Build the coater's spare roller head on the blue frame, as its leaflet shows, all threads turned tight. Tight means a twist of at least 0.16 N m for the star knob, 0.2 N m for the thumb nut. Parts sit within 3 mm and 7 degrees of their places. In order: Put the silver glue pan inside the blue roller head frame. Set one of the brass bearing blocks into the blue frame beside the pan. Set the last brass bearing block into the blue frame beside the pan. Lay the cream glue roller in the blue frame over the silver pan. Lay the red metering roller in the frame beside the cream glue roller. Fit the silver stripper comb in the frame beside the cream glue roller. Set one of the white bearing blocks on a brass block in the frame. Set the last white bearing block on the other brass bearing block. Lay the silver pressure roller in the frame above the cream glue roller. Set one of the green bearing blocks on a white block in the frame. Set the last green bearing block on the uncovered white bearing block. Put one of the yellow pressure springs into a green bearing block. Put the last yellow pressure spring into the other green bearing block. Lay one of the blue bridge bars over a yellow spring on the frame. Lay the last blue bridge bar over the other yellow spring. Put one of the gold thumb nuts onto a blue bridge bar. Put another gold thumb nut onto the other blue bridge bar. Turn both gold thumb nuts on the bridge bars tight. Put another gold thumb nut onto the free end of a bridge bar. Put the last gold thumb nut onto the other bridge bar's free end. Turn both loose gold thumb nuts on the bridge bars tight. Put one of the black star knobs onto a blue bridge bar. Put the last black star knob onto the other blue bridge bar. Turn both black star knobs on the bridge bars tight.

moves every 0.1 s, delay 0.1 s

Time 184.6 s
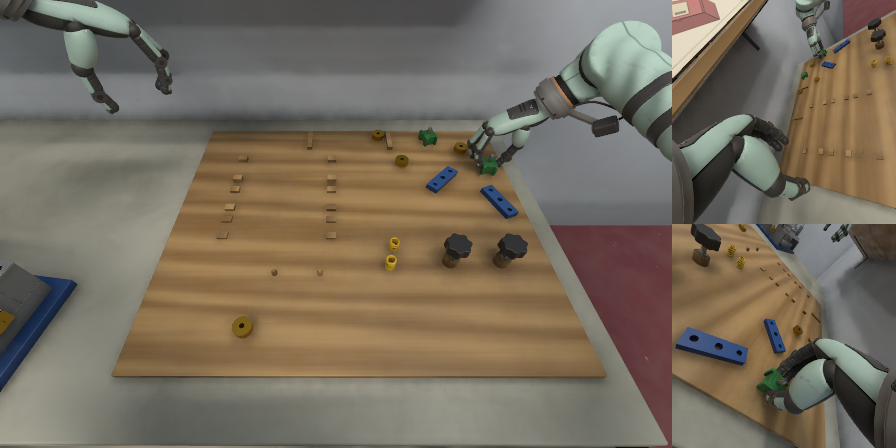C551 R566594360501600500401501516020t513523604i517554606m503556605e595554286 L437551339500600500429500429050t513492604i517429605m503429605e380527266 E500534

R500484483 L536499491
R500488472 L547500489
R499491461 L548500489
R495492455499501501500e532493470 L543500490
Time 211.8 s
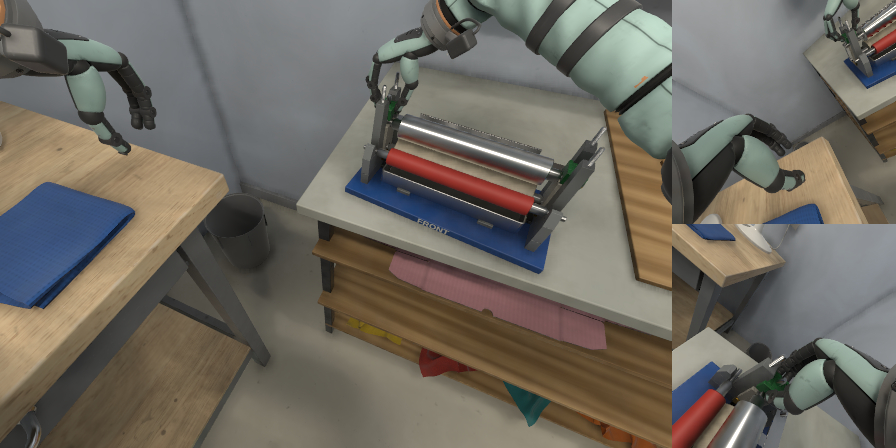C551 R517570365497600497415499553020t513522604i517554605m504555604e576542295 L441553322500600500490500401031t513483604i518439605m503439605e377520257 E500534

R500500498
hold
hold
hold
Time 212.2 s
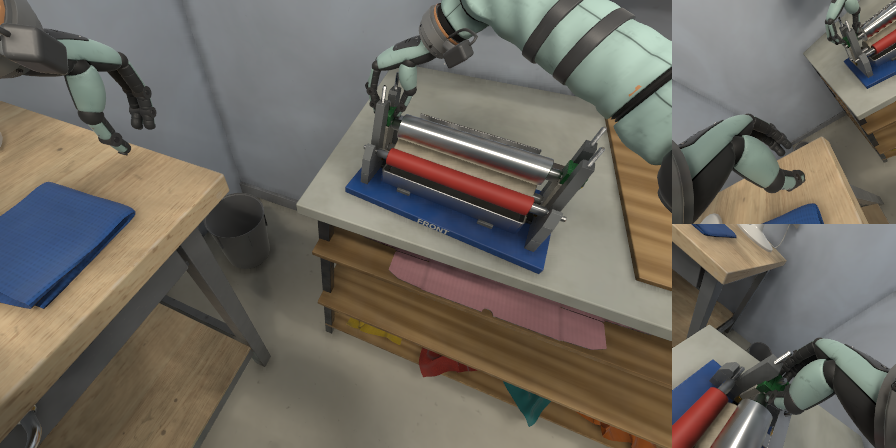C551 R517572365497600497415499553020t512522604i517554605m503555605e576543295 L441553322500600500490500401031t513483604i518439605m503439605e377520257 E500534

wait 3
R500499499
hold
hold
Rt502515496i500489497m501496499
Rt501505499i500496499m500498500
Rt500499500i500501500m500501500
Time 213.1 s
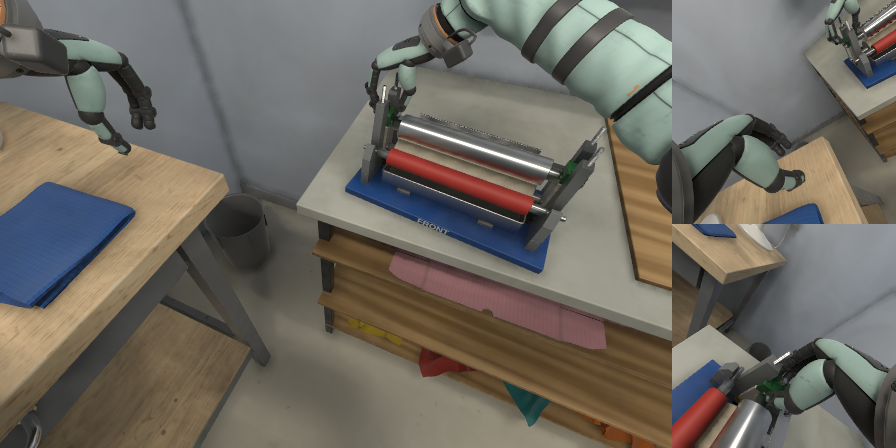C551 R517572366497600497415499553020t512522604i517554606m504555605e576543295 L441553322500600500490500401031t513483604i518439605m503439605e377520257 E500534

Rt500499500
Rt500498500i500502500m500502500
Rt500498500i500502500m500503500
Rt500496500i500506500m500505500
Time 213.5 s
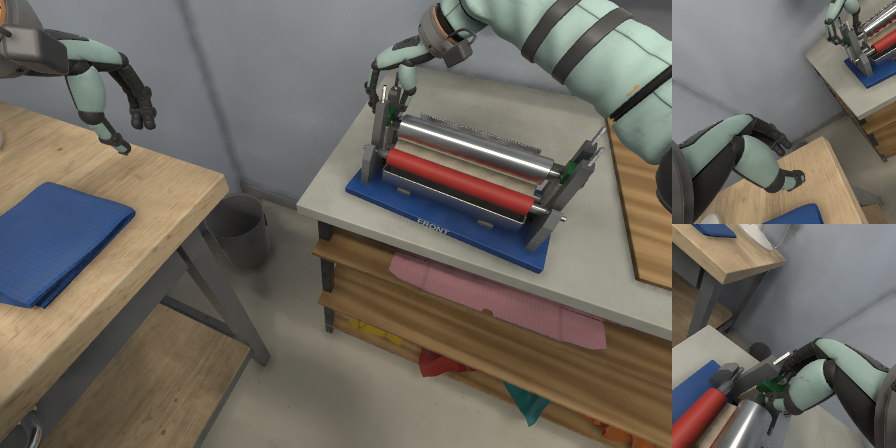C551 R517572366497600497415499553024t512520604i518556606m504557605e576543295 L441553322500600500490500401031t513483604i518439605m503439605e377520257 E500534

Rt500495500m500504500
Ri500504500m500502500
Ri500501500
R501498498
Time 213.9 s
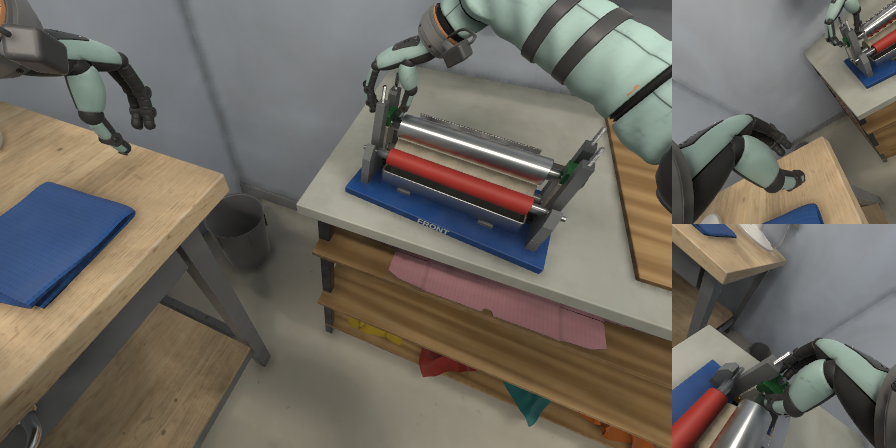C551 R517572366497600497415499553032t512517604i518562606m504561605e576543295 L441553322500600500490500401031t513483604i518439605m503439605e377520257 E500534

R501495498t501498500 L501496499
R501491499t501500500 L503494501500501500500
R501483499t500501500 L509495507500505500500
R500475497t500502500 L517498515500510500500
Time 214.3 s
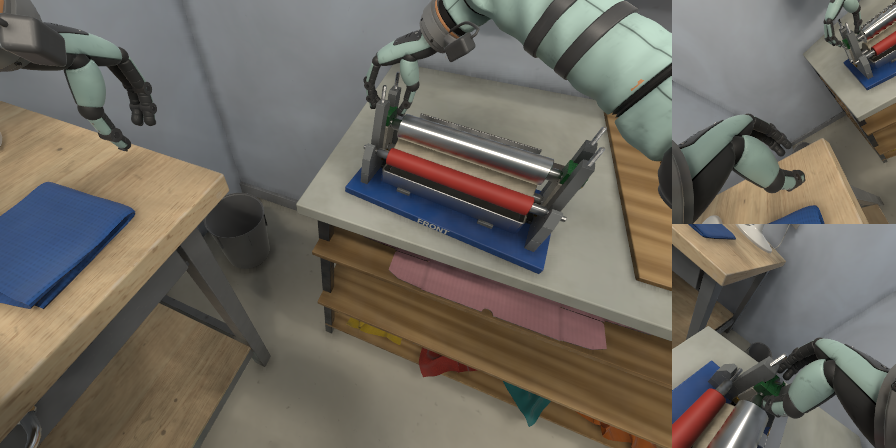C551 R517569366497600497415499553033t513515604i518561606m504561605e576542295 L442551323500600500488500401031t513483604i518439605m503439605e377519258 E500534

R497469494501502500500 L526499526500515500500
R493466489501503499500 L534499534501519500500
R489471482501505499500e503480496 L541500540501522500500
R486480477502506499500 L544500543501525500500
